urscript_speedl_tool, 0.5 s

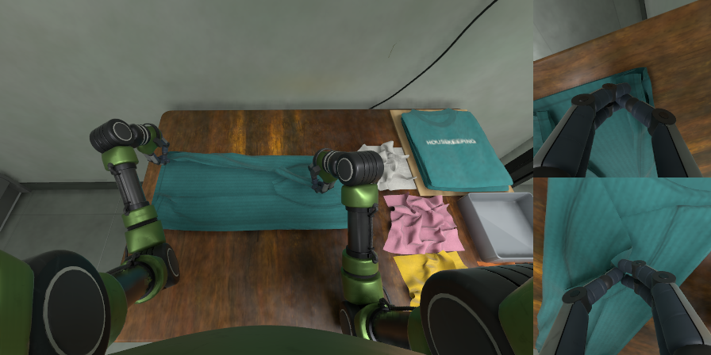R 155 662 358, -4 100 8, 48 9 -87, 0, tips 0 -8 145, 12 3 147, -12 5 147. L -354 698 477, 3 100 8, 38 -9 92, 0, tips 0 -1 143, 12 2 144, -12 -1 146. Base. Head 0 60. Camera 738, 0 87 50, 100 0 0

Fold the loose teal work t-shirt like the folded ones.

speedl(in_tool([-0.013, 0.028, 0.047, 0.00, 0.00, 0.00]), a=5) # right
rq_move(255) # right
set_thumb([0.000, 0.000, 0.000]) # right
set_index([0.000, 0.000, 0.000]) # right
set_middle([0.000, 0.000, 0.000]) # right
speedl(in_tool([-0.001, -0.006, 0.010, -0.01, -0.01, 0.00]), a=5) # left
rq_move(255) # left
set_thumb([0.000, 0.000, 0.000]) # left
set_index([0.000, 0.000, 0.000]) # left
set_middle([0.000, 0.000, 0.000]) # left
set_base([0.000, 0.000, 0.000])
set_head([0.00, 0.00])
